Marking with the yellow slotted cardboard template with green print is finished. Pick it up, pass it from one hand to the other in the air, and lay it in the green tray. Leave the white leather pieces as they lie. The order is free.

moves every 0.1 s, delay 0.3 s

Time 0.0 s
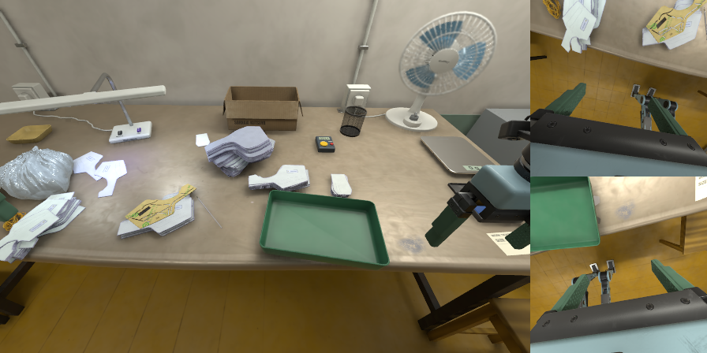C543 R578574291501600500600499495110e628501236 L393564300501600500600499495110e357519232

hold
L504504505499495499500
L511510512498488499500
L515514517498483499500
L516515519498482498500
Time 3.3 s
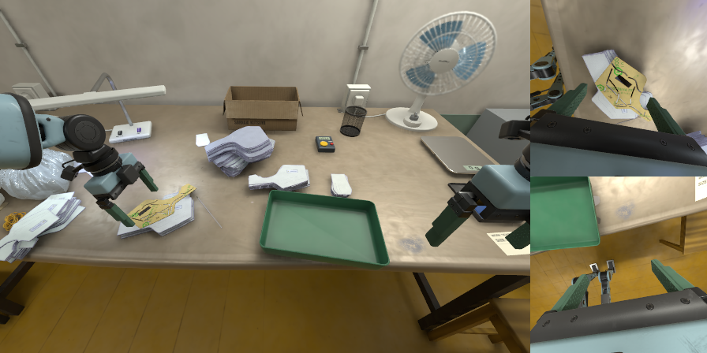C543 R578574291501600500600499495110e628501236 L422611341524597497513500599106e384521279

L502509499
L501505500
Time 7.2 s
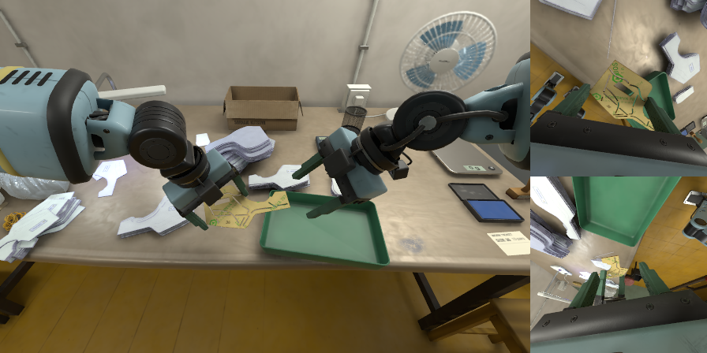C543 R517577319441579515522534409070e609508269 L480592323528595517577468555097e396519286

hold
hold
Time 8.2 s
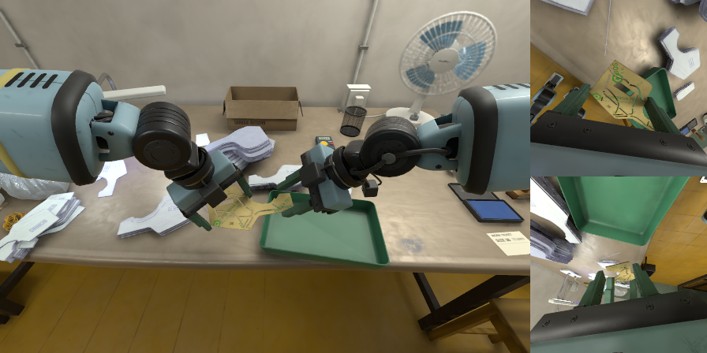C543 R510587323438576519512534407049e606518276 L482592323528594517577467554097e396520287

hold
hold
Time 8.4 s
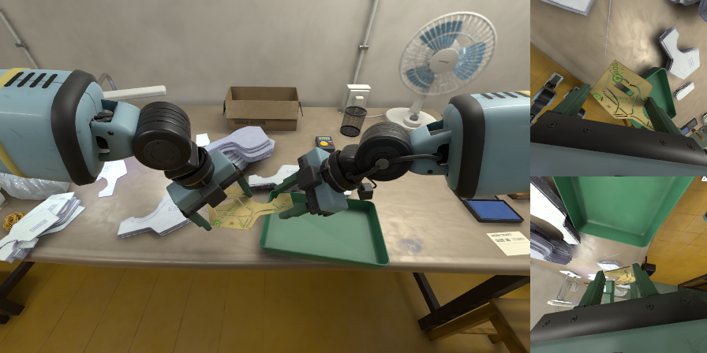C543 R508589324437575519512534407049e606520277 L482592323528594517577467554097e396520287

R500500500500500500497
hold
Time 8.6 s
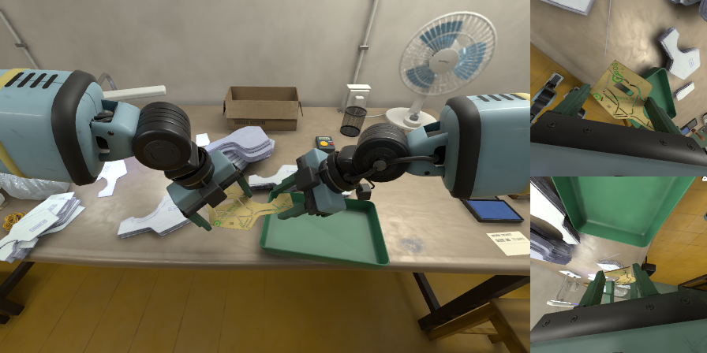C543 R508589324437575519512534407049e606521277 L482592323528594517577467554097e397520287

R500500500500500500497
hold
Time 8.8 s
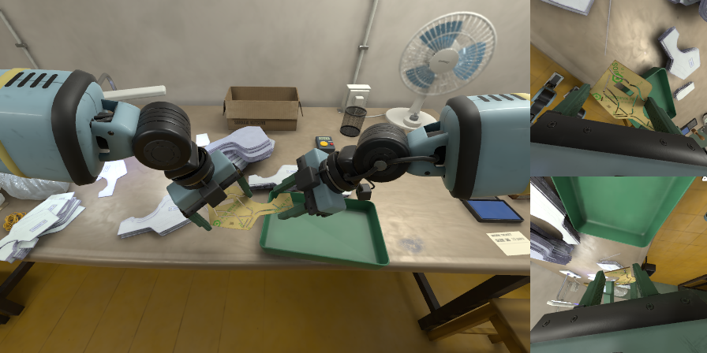C543 R508589324437575519512534407049e606521277 L482592323528594517577467554097e397520287

R500500500500500500497
hold
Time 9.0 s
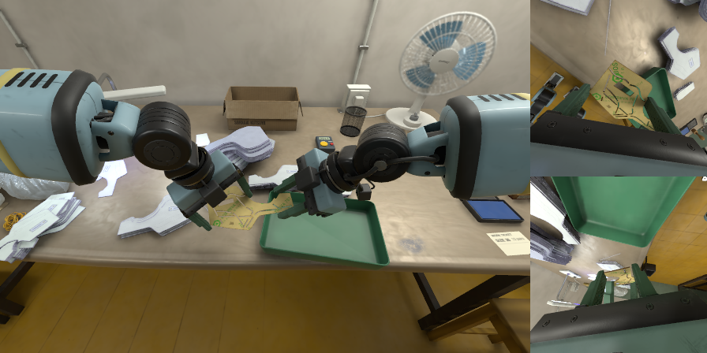C543 R508589324437575519512534407046e606521277 L482592323528594517577467554097e397520287

R500500500500500500497
hold
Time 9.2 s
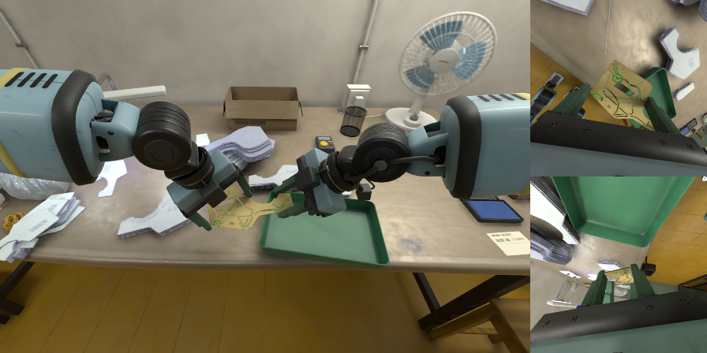C543 R508589324437575519512534407043e606521277 L482592323528594517577467554097e397520287

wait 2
L500500500501500500513
hold
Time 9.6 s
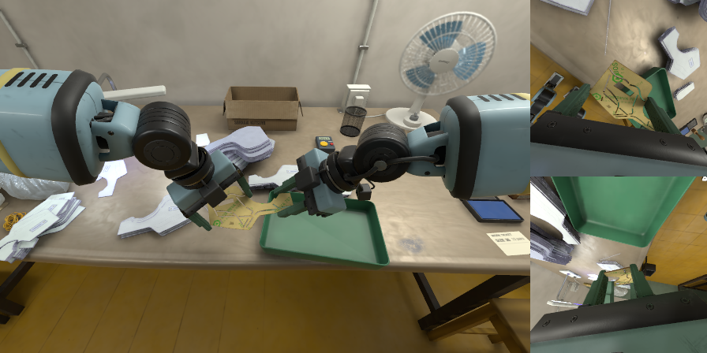C543 R508589324437575519512534407040e606521277 L482592323528594517577467554097e397520287

L500500500500500500500
hold
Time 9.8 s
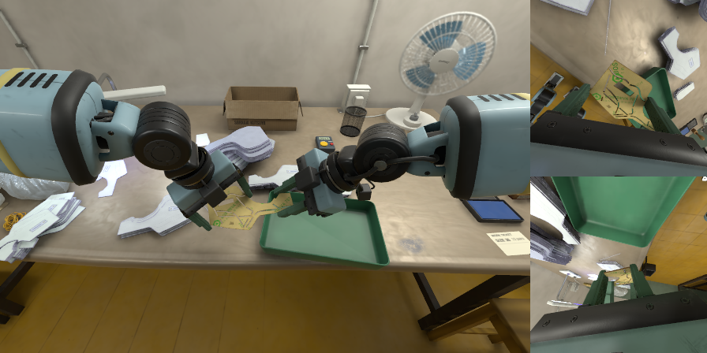C543 R508589324437575519512534407040e606521277 L482592323528594517577467554098e397520287

R506501500499501500500 L497495499
R517503501497503501500 L491487496
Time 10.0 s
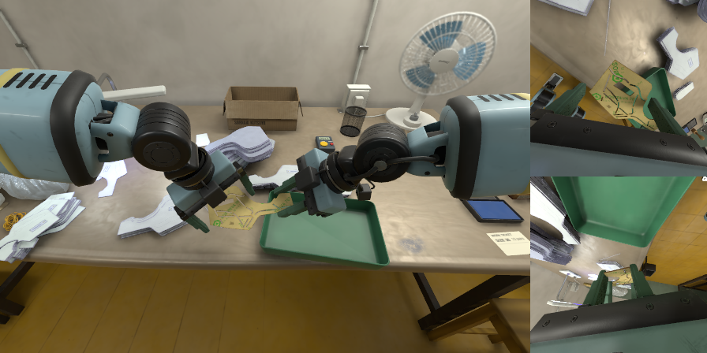C543 R508589324437575519512534407040e606521277 L482592323528594518577467554110e396520287

R530505502494504502500 L481481492
R540506502490506503500 L470480489
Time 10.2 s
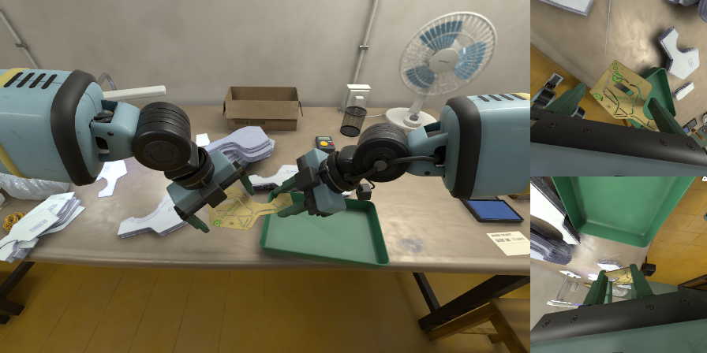C543 R508589324437575519512534407040e606521277 L481592323528594517577467554110e397520287

R546509502487508504500 L463483488e464501473
R549512503486508504500 L460487487
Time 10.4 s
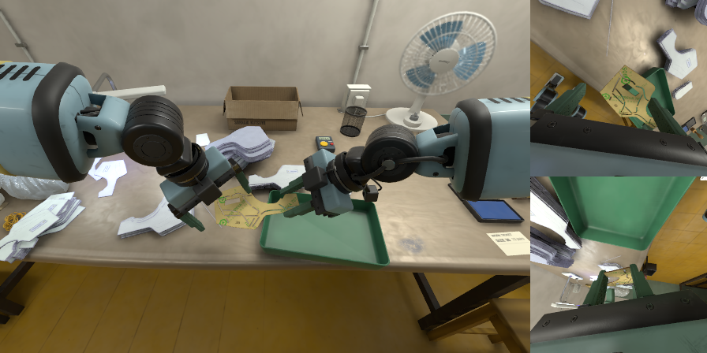C543 R513590324437575519509531405040e608522276 L479588322528594517577467554110e395518285

R549517503486508504500 L461490487
R545520503487508504500 L466492489
